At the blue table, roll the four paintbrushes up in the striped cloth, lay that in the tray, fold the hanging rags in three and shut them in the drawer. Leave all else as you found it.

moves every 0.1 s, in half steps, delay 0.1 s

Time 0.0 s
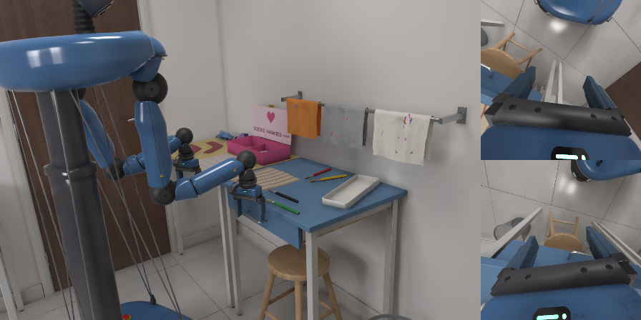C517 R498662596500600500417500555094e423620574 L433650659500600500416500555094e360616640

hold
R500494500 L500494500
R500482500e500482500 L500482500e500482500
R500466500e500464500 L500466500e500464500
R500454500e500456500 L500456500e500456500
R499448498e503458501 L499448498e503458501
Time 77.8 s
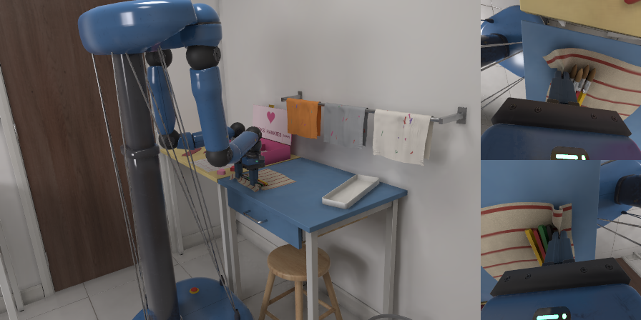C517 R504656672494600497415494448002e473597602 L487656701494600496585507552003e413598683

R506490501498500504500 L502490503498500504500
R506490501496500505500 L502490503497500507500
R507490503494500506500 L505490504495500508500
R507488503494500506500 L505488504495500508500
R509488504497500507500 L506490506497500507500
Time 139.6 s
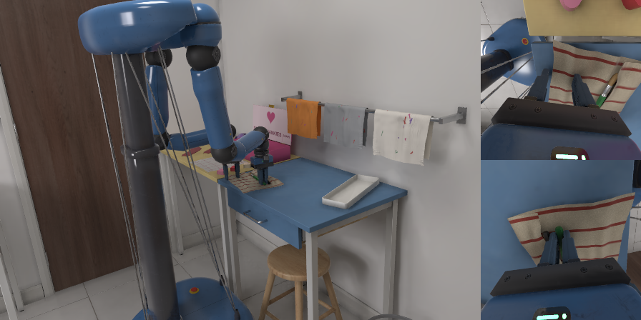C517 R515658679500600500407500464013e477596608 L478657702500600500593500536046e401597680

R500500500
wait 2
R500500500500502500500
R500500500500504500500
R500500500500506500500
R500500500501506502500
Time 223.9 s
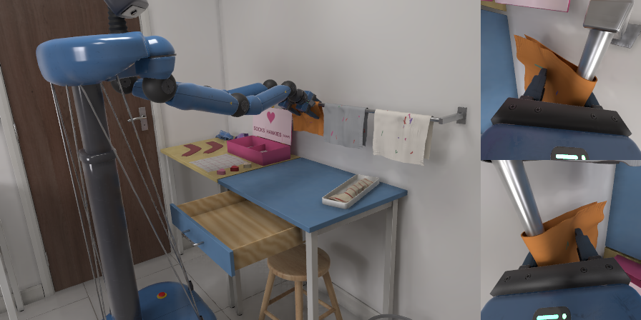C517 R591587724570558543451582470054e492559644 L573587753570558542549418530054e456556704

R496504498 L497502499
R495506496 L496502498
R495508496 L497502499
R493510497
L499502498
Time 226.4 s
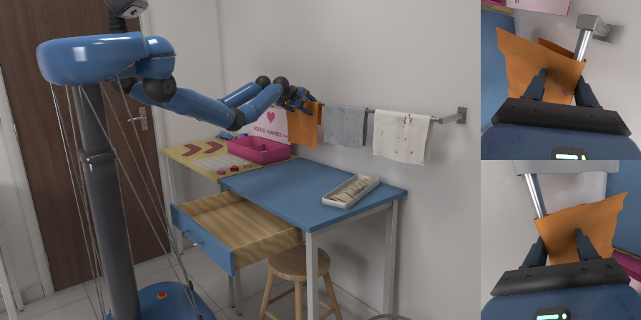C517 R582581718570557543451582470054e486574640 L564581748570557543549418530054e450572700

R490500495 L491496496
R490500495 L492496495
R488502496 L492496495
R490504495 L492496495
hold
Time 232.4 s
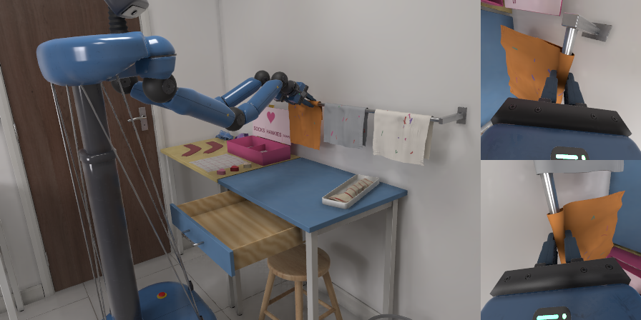C517 R582575718570556543452583471018e487572641 L564575747570558542549418530019e451570701

R489498493 L490492495
R489498493 L490490495
R487498494 L491492494
R487498494 L491492494
R489498493 L491492494
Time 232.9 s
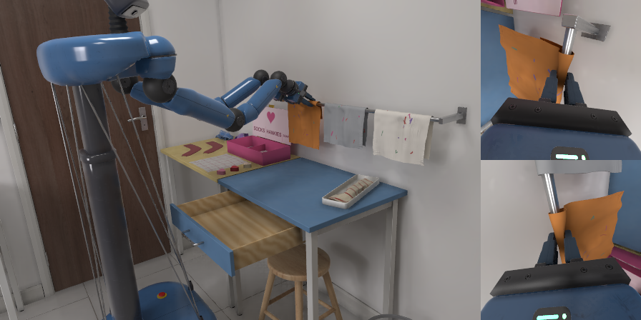C517 R580574717570556543452583471016e486574641 L562574746570558542549418530017e450571700

R491500494499500503497 L492494495500500500497
R496498498 L496498498
R497496499 L497498499
R493496497 L494496499
R492494495 L492494495500500500497
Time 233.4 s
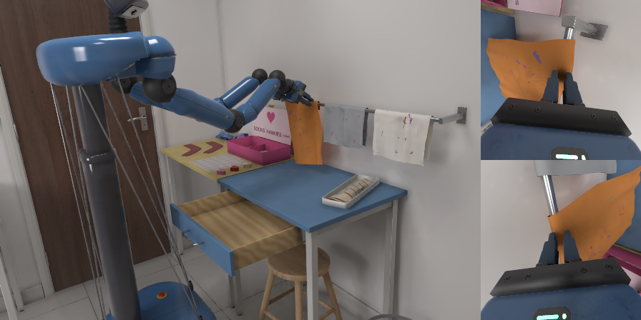C517 R578574716570557543451582470014e486574640 L561573746570558542549418530014e450572700

R492492495500500500497 L491492494
R492492495 L491492494500500500497
R492496495500500500497 L492496495
R495498496 L496498498500500500497
R499498498500500500497
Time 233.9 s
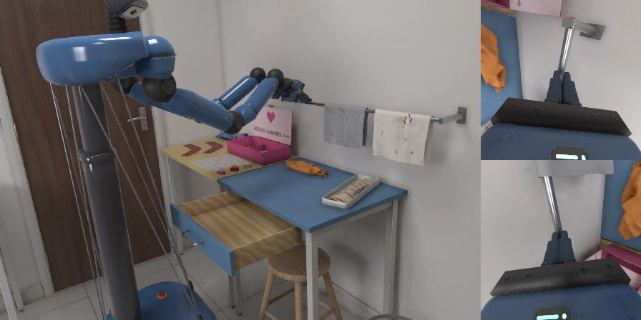C517 R576572715570557543451582470005e485576640 L559572744570558542549418530000e449574699

R500498500
hold
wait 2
L498498501
R498498501 L497498502
hold
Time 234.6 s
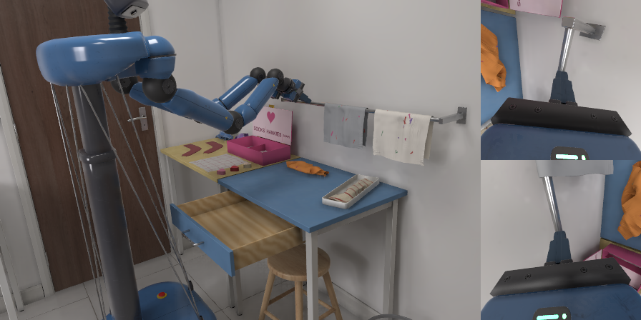C517 R576572715570558543451582470000e485576640 L559571745570558542549418530000e449574699

hold
hold
R487498491504504502508 L487500494495496496508
R478498483510508505513 L475502487491492494513
R474498481511510507500 L472504482489490493500
R473498479511510507520 L473504484487490491520
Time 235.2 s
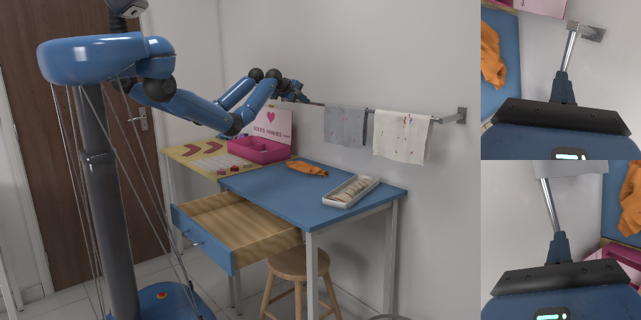C517 R574572713570557543448582475000e483578639 L556572743570557542546418534000e447577699

R473500479513512506500 L478506488487490491500
R474502478514512508500 L487508491487488494504
R473500477514510508500 L492510495487488494500
R472502475513510509505 L496510498487488491500
R470504474515512509500 L496512498486488492500
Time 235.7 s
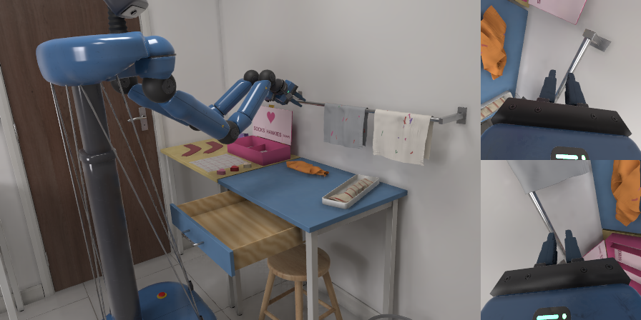C517 R566572707570557543441580491020e479586636 L551574740570557543536420549022e444582697

R470504474517512508500 L496514498486490492504
R470506474515510509500 L496516498486490492500
R470508474515512509504 L497518499487488494500
R470510472517512508500 L499520498487488494500
R469512470517512508500 L498524497486488492503
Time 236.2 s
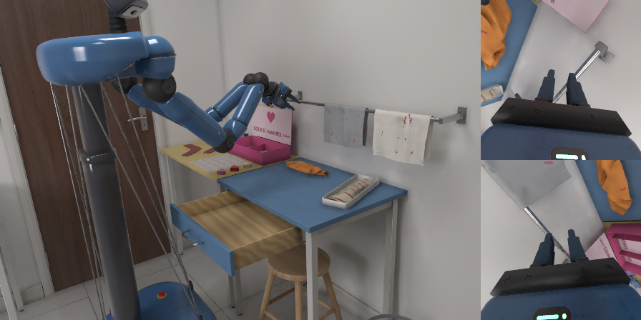C517 R557574699570556544434574512029e473595630 L550579740569558543522426564026e443585696

R469514470517512508500 L498526497486488492500
R467514471517512508505 L498528497486486492500
R466516469519512507500 L499530498484486494500
R467518466519512507500 L499532498484488494504
R467520466520512509500 L497534499484488494500
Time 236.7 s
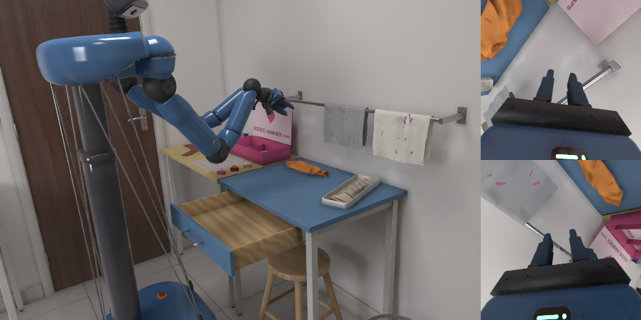C517 R548578690571554545431565532034e466604622 L550587739568559543508435576033e440587695

R467520466520512509504 L497536499484488494500
R466522465520514509500 L499536498484486494500
R466522465520514509503 L499540498484486494504
R465524463521512508500 L499542498484486494500
R465526460521512508500 L499544498484486494500
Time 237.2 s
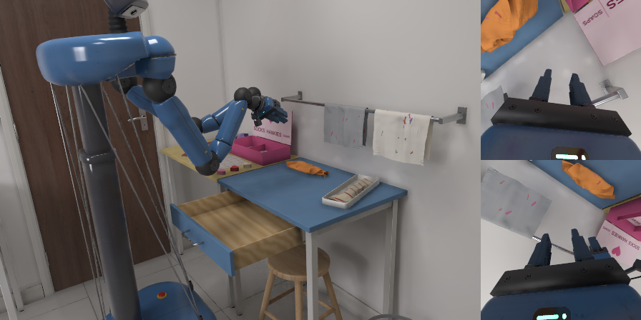C517 R539584680572551546431550552041e456612612 L550598739567561543494448585037e438590695

R465528460521514508500 L500546496484486494500
R463530460521514508504 L499548498482486495504
R463530460524514508500 L499550498482486495500
R463530460524514508503 L499550498482486495500
R462534458523514509500 L501552497483486492500
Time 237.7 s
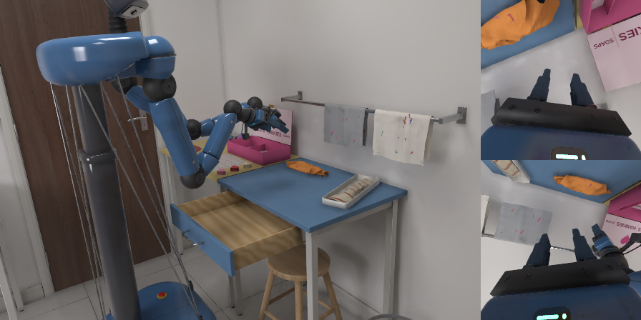C517 R529592668575547547436531570048e441619597 L550611738564564541479463591041e437592694

R461534456524516508500 L499554498483486492503
R459534455524516508500 L499558498482486495500
R462532458524514508500 L499554498482486495500
R477520474515508505500 L499532498488492496500
R495506492504502502503 L500510500
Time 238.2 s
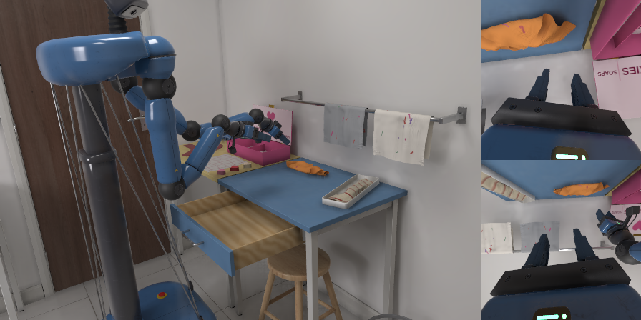C517 R519601657577543547444510582048e427620583 L550625738563567539466479591044e436593694

R502500499500500500500
hold
hold
hold
hold
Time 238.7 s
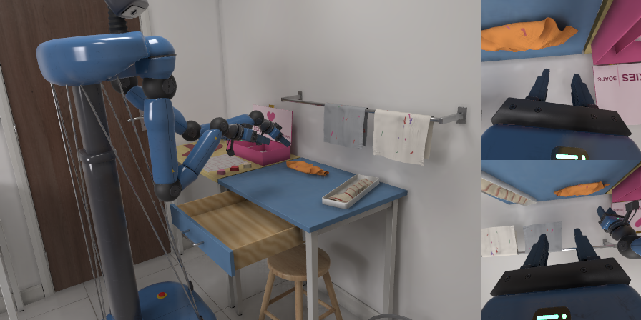C517 R519602656577542547445508583051e425620582 L550627738563567539465481592044e436593694

R498504501 L499502498
R498518501e500518500 L500516500e500516500
R500534500e501536502 L500534500e502534499
R502546499e500544500 L500546500e500544500
R500550500e496542498 L500550500e500542500
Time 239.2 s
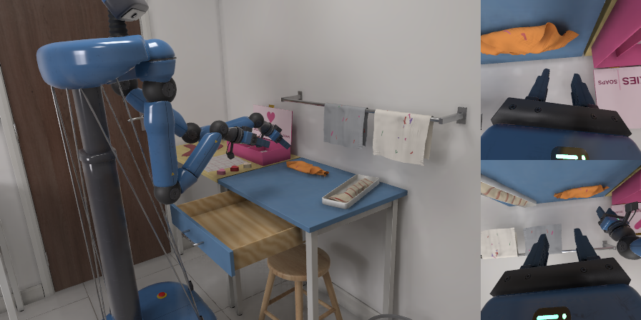C517 R519607656577542547445508583051e425627581 L550632738563567539465481592044e436599694

R500546500e498540497 L500548500e500540500
R500540500e500540500 L500540500e500540500
R500534500e504540502 L500532500e500540500
R500522500e506536506 L500520500e502534499
hold
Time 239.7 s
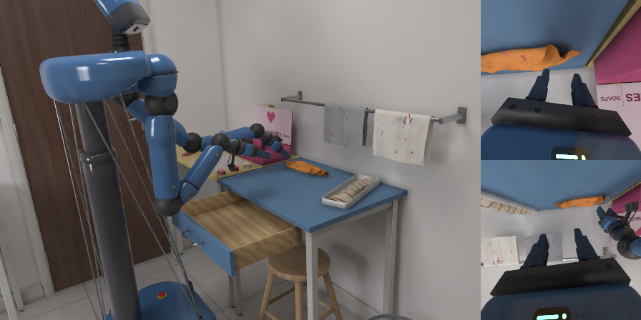C517 R519619656577542547445508583051e425638581 L550644738563567539465481592044e436610694

hold
R497498499
hold
hold
L506514506487502494500
